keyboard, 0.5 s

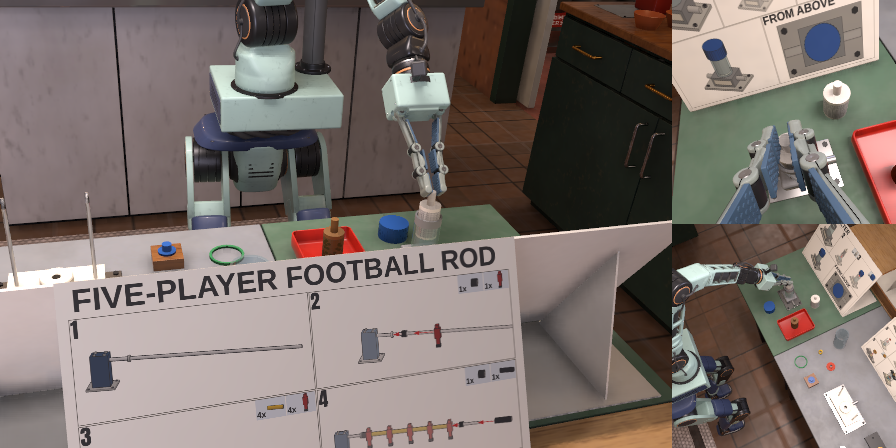R 194 522 1067, 20 71 -68, -96 0 -28, 12. Camera 686, 4 50 87, 100 -7 0

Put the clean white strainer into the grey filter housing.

> a1 f29 x5
